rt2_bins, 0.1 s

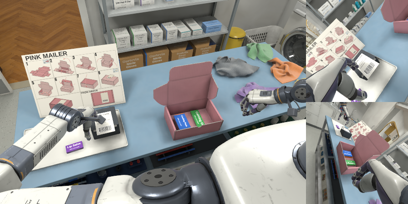R 447 -247 141, 10 14 -98, 60 78 17, 0, tips 15 41 124, 24 50 125, 6 50 125, -10 41 60, -22 40 55. L 512 392 128, 0 0 -100, -96 26 0, 75, tips 15 -2 125, 24 -91 126, 7 -91 125, -10 -40 66, -22 -39 60. Base. Camera -34 267 833, 66 -15 -74, -21 -98 1

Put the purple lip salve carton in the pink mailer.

0 128 128 128 128 128 128 255 128 128 128 128 128 128 128 128 128 128 128 128 128 128 128 128 144 122 128 128 146 57 128 128 128 128 128 128 128 128 128 128 128 128 128 128 128 128 128 128
